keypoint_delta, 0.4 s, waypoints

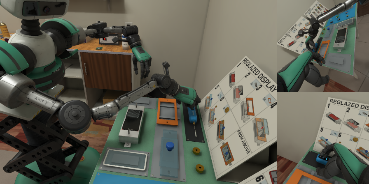R 225 464 698, 17 88 43, 98 -12 -15, 42, tips 15 18 124, 24 75 125, 6 76 126, -10 41 66, -22 39 60. L 11 391 848, 0 100 -1, -59 1 81, 42, tips 15 -18 124, 24 -75 125, 6 -76 125, -10 -40 66, -21 -39 60. Base. Camera 513, 0 51 86, 100 -1 0

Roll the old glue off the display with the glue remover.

R525490498484516454476524454t500500500i500500500m501499499r500499500l501500499 L499500500497499504503499498t500500500i501499500m500500500r500500500l501501500 B500500500
